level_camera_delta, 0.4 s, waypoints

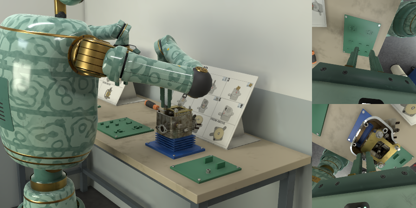R 40 431 1610, 1 100 0, 99 -1 -13, 12. L -140 394 1813, -1 100 1, -81 0 -58, 30. Base. Camera 606, 0 26 97, 100 -1 0

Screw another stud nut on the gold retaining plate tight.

R499499500500517501488 L500500500500500500500 B500500500
